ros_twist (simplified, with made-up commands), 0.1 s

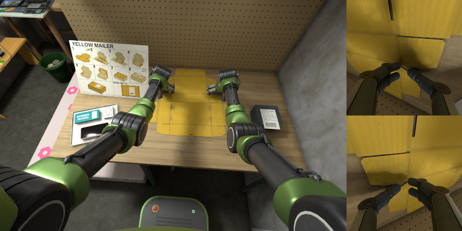R 764 -181 22, 31 41 -86, -16 91 38, 14, tips 0 -16 145, 12 15 146, -12 15 146. L 758 78 21, 32 -40 -86, 12 92 -38, 14, tips 0 15 144, 12 -16 146, -12 -16 146. Base. Camera 104 4 829, 51 4 -86, 7 -100 0

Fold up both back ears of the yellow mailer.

right_twist: {linear: {x: -0.161, y: 0.030, z: 0.004}, angular: {x: -0.02, y: -0.03, z: -0.19}}
right_gripper: {position: 0.018}
right_thumb: {thumb_x: 0.000, thumb_y: 0.000, thumb_z: 0.000}
right_index: {index_x: 0.000, index_y: 0.000, index_z: 0.000}
right_middle: {middle_x: 0.000, middle_y: 0.000, middle_z: 0.000}
left_twist: {linear: {x: -0.110, y: 0.024, z: -0.001}, angular: {x: 0.01, y: -0.02, z: -0.27}}
left_gripper: {position: 0.018}
left_thumb: {thumb_x: 0.000, thumb_y: 0.000, thumb_z: 0.000}
left_index: {index_x: 0.000, index_y: 0.000, index_z: 0.000}
left_middle: {middle_x: 0.000, middle_y: 0.000, middle_z: 0.000}
cmd_vel: {linear: {x: 0.000, y: 0.000}, angular: {z: 0.00}}
